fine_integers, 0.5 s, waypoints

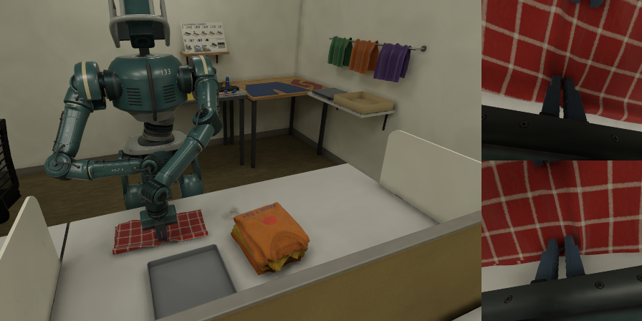R 348 -48 16, 18 0 -98, 2 -100 0, 11. L 457 -52 15, -17 1 -98, 1 100 0, 7. Base. Camera 1276 -63 706, -83 31 -46, 35 94 0
34765,-4817,1551,31278,249,2859,1071,45705,-5243,1497,-90,-29663,-70,687,0,0,0

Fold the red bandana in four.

34777,-4953,1251,31230,225,2771,828,45697,-5124,1190,-98,-29606,-133,671,5,9,0
